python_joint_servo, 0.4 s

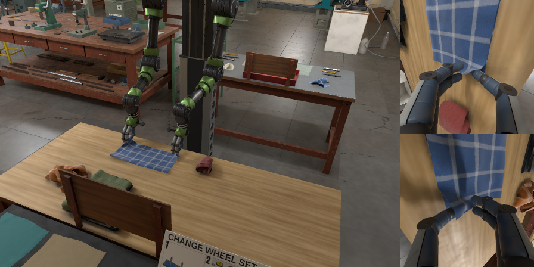R joints -8 10 68 1 -83 8, 575 -163 832, 57 0 -82, 82 0 57, 16, tips 0 -17 144, 12 16 146, -12 16 146. L joints -11 8 69 1 -83 11, 563 143 831, 57 0 -82, -82 0 -57, 15, tips 0 17 144, 12 -15 146, -12 -16 146. Torso joints 788. Base. Camera 1833 748 1832, -80 -29 -53, -36 93 3
right.servo_j([-0.137, 0.173, 1.181, 0.010, -1.443, 0.136])
right.gripper.move(0.016)
right.move_thumb(0.000, -0.017, 0.144)
right.move_index(0.012, 0.016, 0.146)
right.move_middle(-0.012, 0.016, 0.146)
left.servo_j([-0.186, 0.147, 1.212, 0.018, -1.446, 0.184])
left.gripper.move(0.015)
left.move_thumb(0.000, 0.017, 0.144)
left.move_index(0.012, -0.015, 0.146)
left.move_middle(-0.012, -0.016, 0.146)
torso.move(0.788)
base.move(0.000, 0.000, 0.000)

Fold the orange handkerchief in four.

right.servo_j([-0.135, 0.182, 1.181, 0.009, -1.452, 0.133])
right.gripper.move(0.027)
right.move_thumb(0.000, -0.022, 0.145)
right.move_index(0.012, 0.022, 0.147)
right.move_middle(-0.012, 0.021, 0.147)
left.servo_j([-0.185, 0.158, 1.208, 0.017, -1.452, 0.182])
left.gripper.move(0.026)
left.move_thumb(0.000, 0.023, 0.145)
left.move_index(0.012, -0.021, 0.146)
left.move_middle(-0.012, -0.021, 0.147)
